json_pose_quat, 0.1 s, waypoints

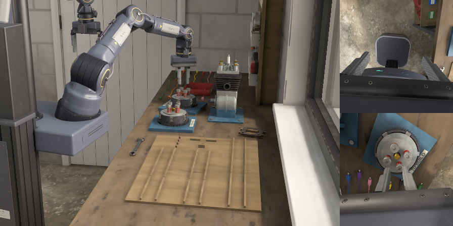R 632 -366 124, 0 -1 -100, -50 87 -1, 25. L 377 -20 291, 0 0 -100, 0 -100 0, 110. Base. Camera -1390 -1011 668, 90 31 -31, 33 -94 0
{"right": {"position": [0.632, -0.366, 0.124], "rotation": [0.000, -0.257, 0.967, -0.003], "gripper": 0.025}, "left": {"position": [0.377, -0.020, 0.291], "rotation": [0.001, -1.000, 0.000, 0.001], "gripper": 0.110}, "base": [0.000, 0.000, 0.000]}

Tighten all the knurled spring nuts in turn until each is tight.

{"right": {"position": [0.630, -0.375, 0.125], "rotation": [0.001, -0.460, 0.888, -0.003]}, "left": {"rotation": [0.000, -1.000, 0.000, 0.000]}}
